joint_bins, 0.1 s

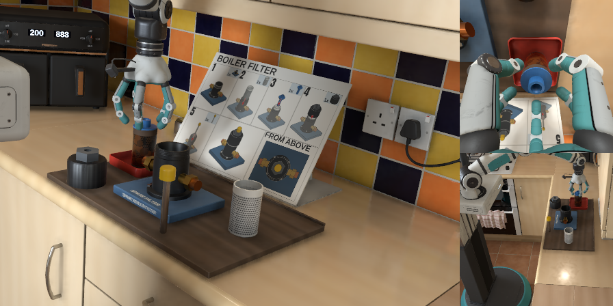R joints -35 66 57 0 57 -7, 633 404 132, 0 0 -100, 75 67 0, 70, tips 0 -43 147, 41 -13 146, 26 35 147, -26 35 147, -41 -13 147. Torso joints 909. Base. Camera -62 -680 477, 63 71 -30, 76 -64 11

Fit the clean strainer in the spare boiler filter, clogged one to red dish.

129 120 134 128 130 127 113 128 128 128 128 128 128 128 128 128 128 128 128 128 128 128 128 128 128 128
